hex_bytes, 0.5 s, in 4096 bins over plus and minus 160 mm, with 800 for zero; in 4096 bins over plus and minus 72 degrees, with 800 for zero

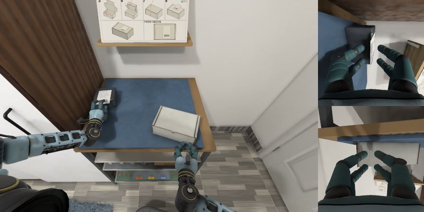R 123 582 268, 16 36 92, -98 1 17, 14, tips 18 -15 131, 19 15 131, -19 15 131, -19 -15 131. L -324 557 510, -12 13 98, -2 -99 13, 28, tips 18 22 131, 19 -22 131, -19 -22 131, -19 22 131. Base. Head 14 48. Camera 646, 0 74 67, 100 0 0

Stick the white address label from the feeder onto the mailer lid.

800800800800800800DFB8008008008008008008008008008008008007FE7F985F800800800D018007BF80080083F8038008468058007BE7FF800800800800800
